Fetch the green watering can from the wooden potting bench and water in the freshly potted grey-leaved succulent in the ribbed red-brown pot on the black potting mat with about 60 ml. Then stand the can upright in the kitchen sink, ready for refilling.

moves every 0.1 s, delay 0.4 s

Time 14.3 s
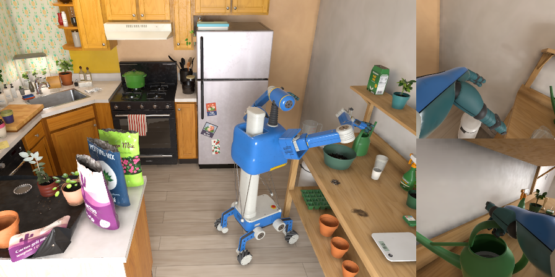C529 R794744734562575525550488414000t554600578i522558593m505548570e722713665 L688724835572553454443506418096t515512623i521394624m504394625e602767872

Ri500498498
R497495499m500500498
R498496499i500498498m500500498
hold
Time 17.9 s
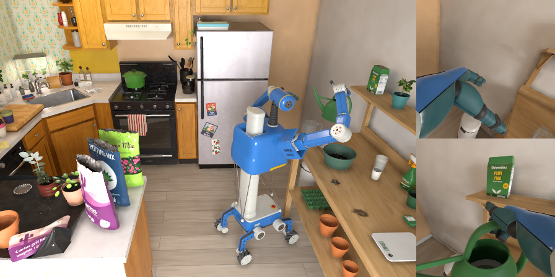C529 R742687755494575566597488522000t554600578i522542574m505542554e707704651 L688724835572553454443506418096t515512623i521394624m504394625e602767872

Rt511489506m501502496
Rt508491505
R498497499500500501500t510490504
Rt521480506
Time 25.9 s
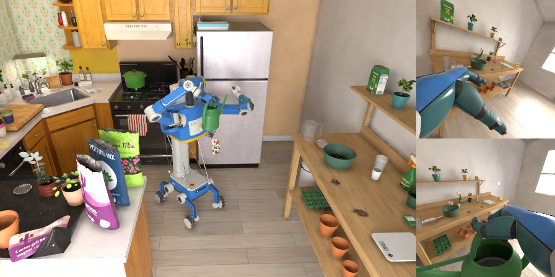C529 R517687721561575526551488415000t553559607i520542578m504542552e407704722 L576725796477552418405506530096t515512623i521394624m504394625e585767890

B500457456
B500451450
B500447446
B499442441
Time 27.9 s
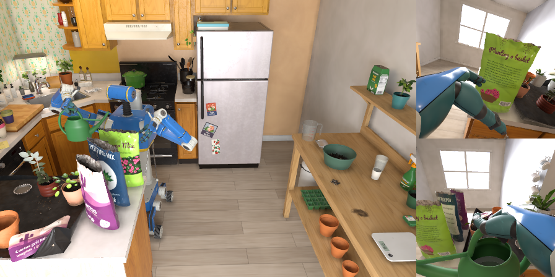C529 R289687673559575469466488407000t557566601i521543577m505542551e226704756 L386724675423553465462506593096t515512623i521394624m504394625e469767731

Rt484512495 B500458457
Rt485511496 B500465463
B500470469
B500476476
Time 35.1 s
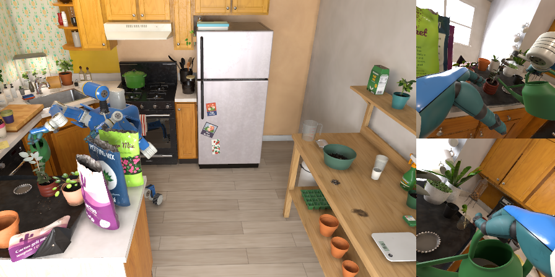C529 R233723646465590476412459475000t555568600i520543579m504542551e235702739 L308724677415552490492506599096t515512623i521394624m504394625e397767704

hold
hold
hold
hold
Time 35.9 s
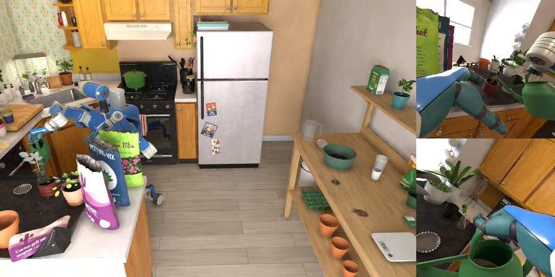C529 R233723646465590476412459475000t555568600i520543579m504542551e235702739 L308724677415552490492506599096t515512623i521394624m504394625e397767704

hold
hold
hold
hold
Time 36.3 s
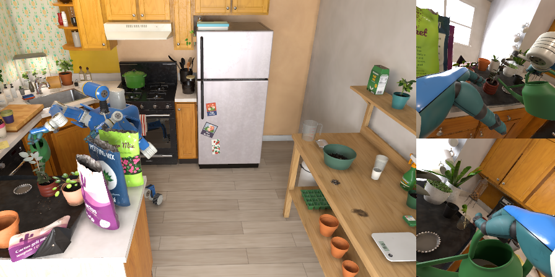C529 R233723646465590476412459475000t555568600i520543579m504542551e235702739 L308724677415552490492506599096t515512623i521394624m504394625e397767704

hold
hold
hold
hold
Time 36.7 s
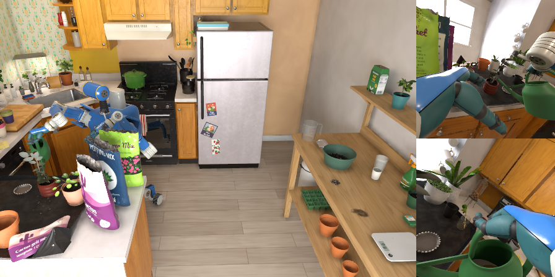C529 R233723646465590476412459475000t555568600i520543579m504542551e235702739 L308724677415552490492506599096t515512623i521394624m504394625e397767704

hold
hold
hold
hold
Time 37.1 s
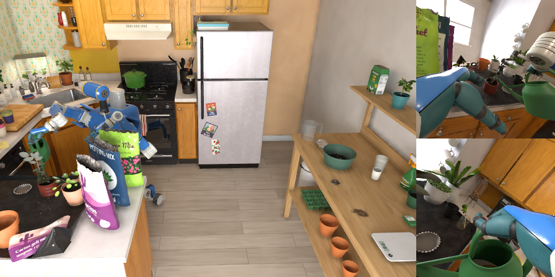C529 R233723646465590476412459475000t555568600i520543579m504542551e235702739 L308724677415552490492506599096t515512623i521394624m504394625e397767704

hold
hold
hold
hold
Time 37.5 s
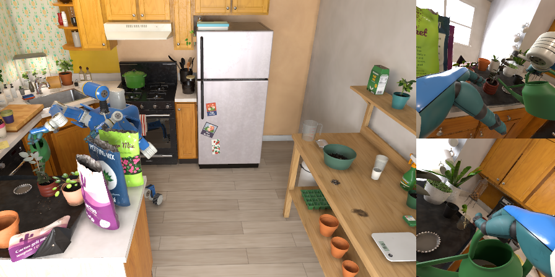C529 R233723646465590476412459475000t555568600i520543579m504542551e235702739 L308724677415552490492506599096t515512623i521394624m504394625e397767704

hold
hold
hold
hold
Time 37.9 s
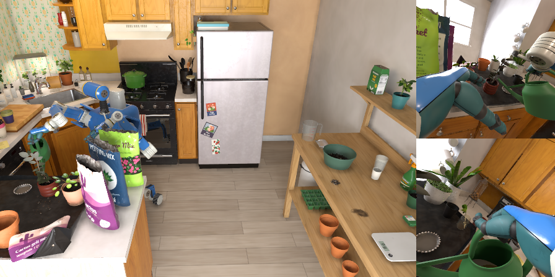C529 R233723646465590476412459475000t555568600i520543579m504542551e235702739 L308724677415552490492506599096t515512623i521394624m504394625e397767704

hold
hold
R499500505499500499500
R498503507497500497500
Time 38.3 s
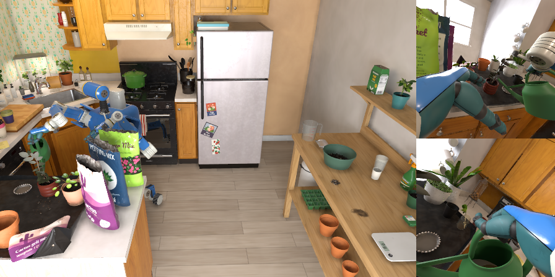C529 R233723646465590476412459475000t555568600i520543579m504542551e235702739 L308724677415552490492506599096t515512623i521394624m504394625e397767704

R496506510495500496500
R495507512493500495500
R491506519492500494500
R486502526491500494500
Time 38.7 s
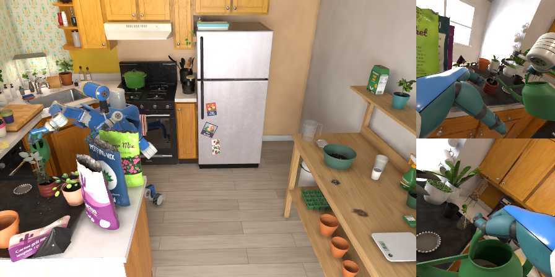C529 R233724647466590474412459476000t555568600i520543579m504542551e234702740 L308725677415552490492506599096t515512623i521394624m504394625e397767704

R481496535492500495500
R479490540493499495500
R483484541493498495500
R489481538493496494500
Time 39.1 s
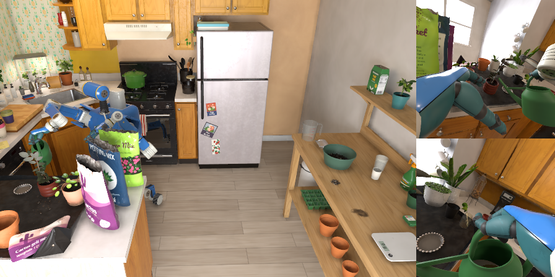C529 R230728651472589463409464480000t555568600i520543579m504542551e222700744 L308725677415552490492506599096t515512623i521394624m504394625e397767704

R498479534493494494500
R504479530494493494500
R507479527494492493500
R507479526494491493500
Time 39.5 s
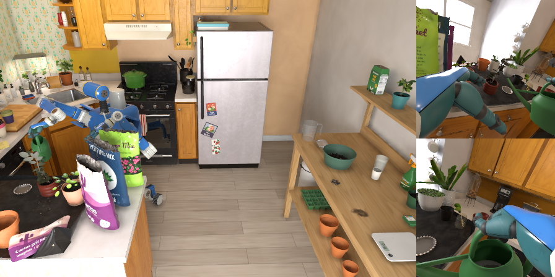C529 R223725666480585451407468483000t555568600i520543579m504542551e204696757 L307724677415552490492506599096t515512623i521394624m504394625e397767704

R506478527493491494500
R506479526493492494500
R505481524494493494500
R505484521495493495500
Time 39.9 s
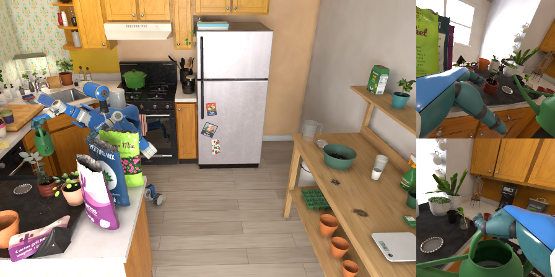C529 R225717677494580441406475475000t555568600i520543579m504542551e194695770 L308724677415552490492506599096t515512623i521394624m504394625e397767704

R504486517496494496500
R503489513497496497500
R502493508
R501496505
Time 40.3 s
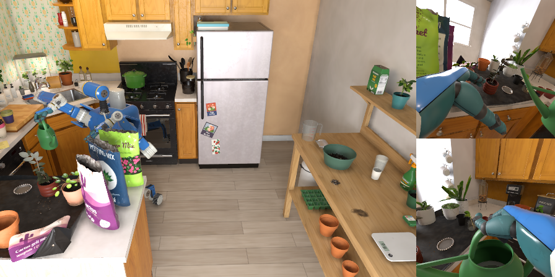C529 R228709687508574433408479467000t555568600i520543579m505542551e187695781 L308724677415552490492506599096t515512623i521394624m504394625e397767704

R500497502
hold
hold
hold
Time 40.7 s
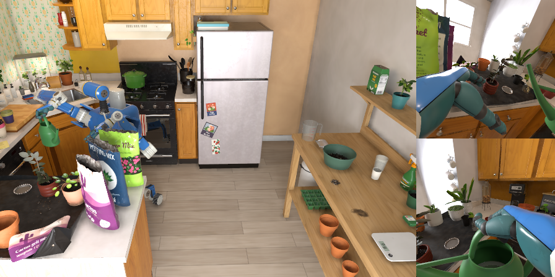C529 R229706691513571431409481463000t555568600i520543579m505542551e184696786 L308724677415552490492506599096t515512623i521394624m504394625e397767704

hold
B501499496
B502497490
B503495484
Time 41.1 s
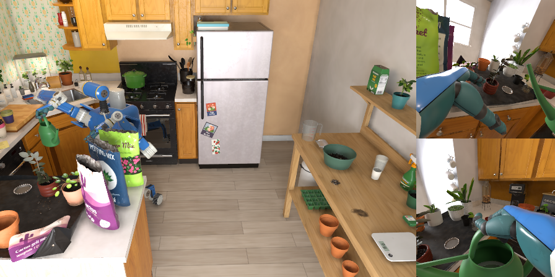C529 R229706691513571431409481463000t555568600i520543579m505542551e184696786 L308724677415552490492506599096t515512623i521394624m504394625e397767704

B505493477
B506490470
B507488463
B508486457
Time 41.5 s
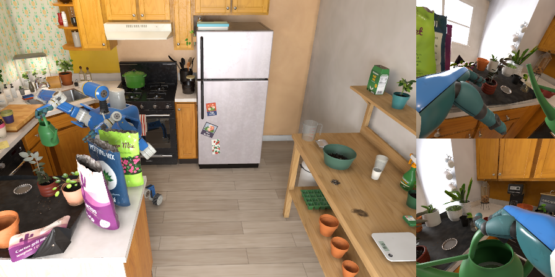C529 R226706692512571431408481465000t555568600i520543579m505542551e183696788 L305725677415552492494506600096t515512623i521394624m504394625e395767702

B509484451
B510483445
B511482441
B512479436
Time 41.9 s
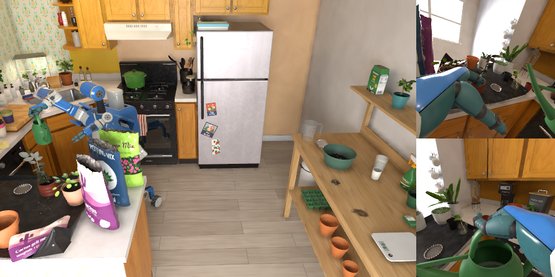C529 R210706699505571430405481474000t555568600i520543579m505542551e177696798 L286724677415552500504506600096t515512623i521394624m504394625e381767694

B513477431
B513477428
B514476424
B515474421
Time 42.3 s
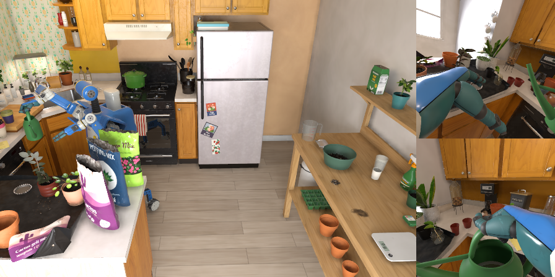C529 R184706716493571430402481491000t555568600i520543579m505542551e169696818 L256724680416552515521506598096t515512623i521394624m504394625e354767682

B515474420
B515473417
B515473416
B515473416
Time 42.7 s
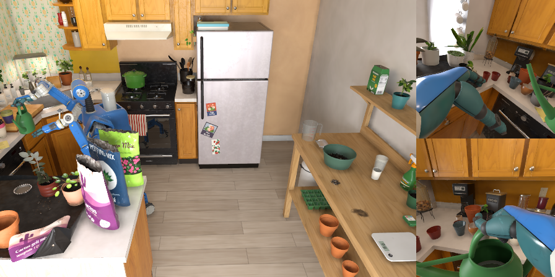C529 R155706744477571433403481513000t555568600i520543579m505542551e164696846 L217724693422553533542506591096t515512623i521394624m504394625e314767673

B514473417
B515473418
B515473418
R502497502500500500500 B514474420
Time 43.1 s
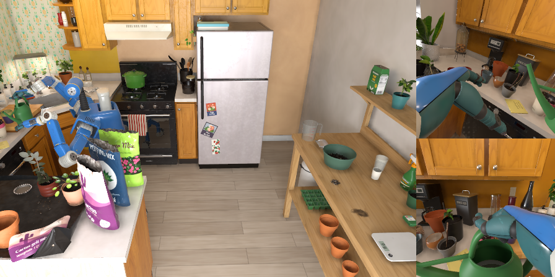C529 R131706782461571441409481537000t555568600i520543579m505542551e165696879 L178725718432553552563506577096t515512623i521394624m504394625e267767674

B514475422
B514476425
B513477430
B512478433
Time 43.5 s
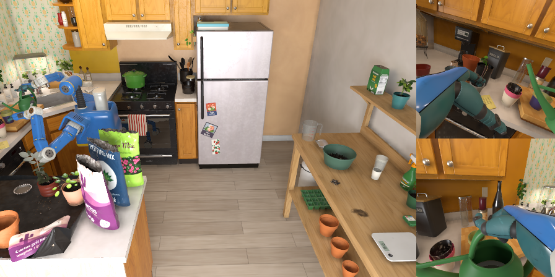C529 R118706825448571452421481558000t555568600i520543579m505542551e174696910 L147725751447553567581506559096t515512623i521394624m504394625e222767686

B511480437
B511482442
B510483447
B509485453
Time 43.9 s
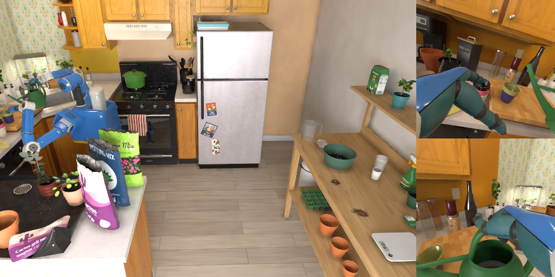C529 R115706865439571465436481575000t555568600i520543579m505542551e189696936 L127725786464553577592506539096t515512623i521394624m504394625e185767707

B508487459
R503497499 B507489465
B505491472
B504494480
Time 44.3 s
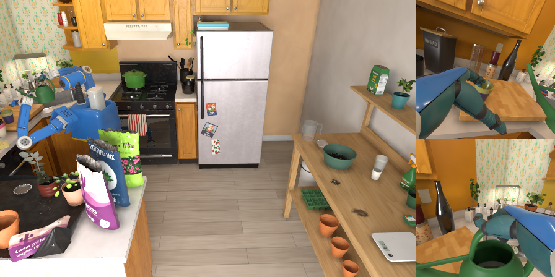C529 R119706896433571476450481584000t554569600i520543579m505542551e205696953 L118724816477553582597506523096t515512623i521394624m504394625e160767728

R502496498500500500500 B503496487
R501497497 B501498493
hold
B500499498
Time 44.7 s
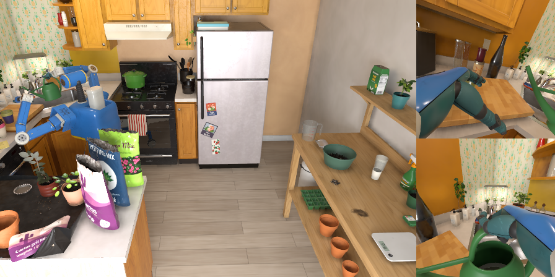C529 R124707913431571483458481589000t548578595i520542579m505541551e216696962 L115724834485553584599506514096t515512623i521394624m504394625e147767744

B501499497
B501498496
B501498494
B502497492
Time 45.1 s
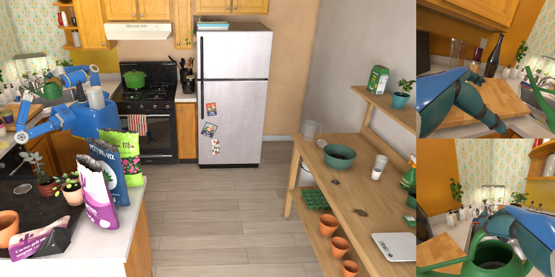C529 R125706916431571484460481590000t548577595i520542580m505541551e219696964 L115724837487553584599506512096t515512623i521394624m504394625e144767748

B502497490
B502497489
B503496488
B503496486
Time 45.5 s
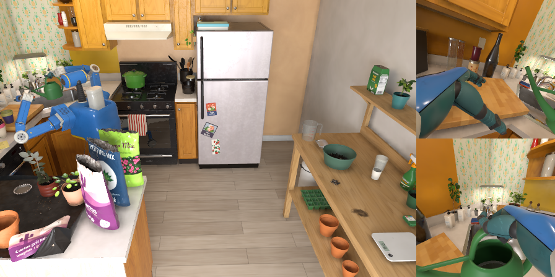C529 R126706918431571485462481590000t548577595i520542580m505541551e221696965 L114724839488552584599506510096t515512623i521394624m504394625e143767750

B503496485
R503497501 B503495485
B503495484
B503495483
